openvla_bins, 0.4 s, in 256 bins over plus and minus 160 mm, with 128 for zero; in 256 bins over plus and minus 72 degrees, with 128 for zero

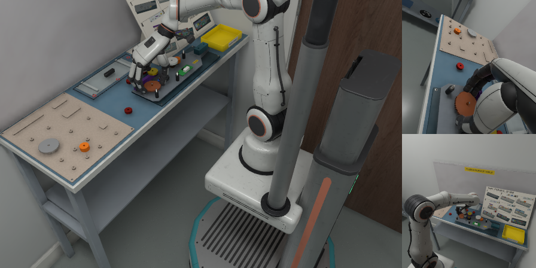R -183 -186 1371, -1 71 70, -87 34 -35, 56, tips 21 26 176, 34 103 178, 9 105 178, -14 57 93, -30 56 84. Base. Camera 872, 0 -71 -70

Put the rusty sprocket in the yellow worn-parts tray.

128 124 124 128 128 128 73 129 139 125 127 121 126 127 121 126 128 128 125 128 129 125 128 128 128
